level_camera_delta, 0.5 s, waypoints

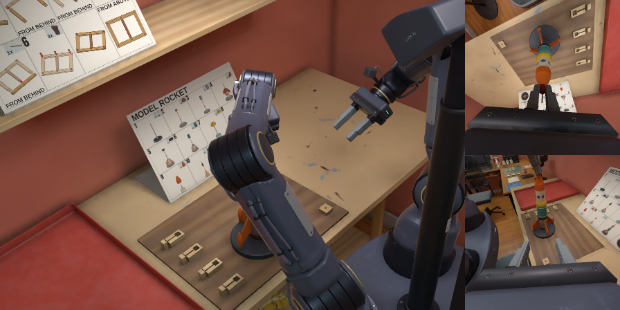R 227 889 1236, -76 53 -36, -43 0 90, 52. L -21 832 1119, -10 94 32, -95 0 -32, 12. Base. Camera 1167, -5 61 79, 100 8 0

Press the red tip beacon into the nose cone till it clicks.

R500500500500500500500 L499498500500500499524 B500500500
